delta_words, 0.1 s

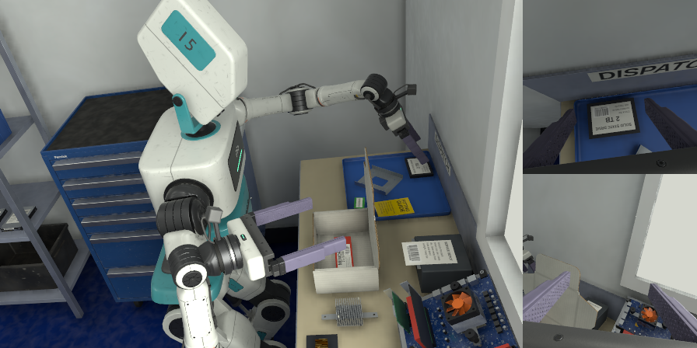R 11 612 697, 93 7 35, 35 -4 -93, 128. L 344 867 1272, 50 87 -3, -6 0 -100, 112. Base. Camera 946, -10 57 82, 99 17 0

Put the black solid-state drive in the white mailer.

R right 0 L down 27 tipaway 0
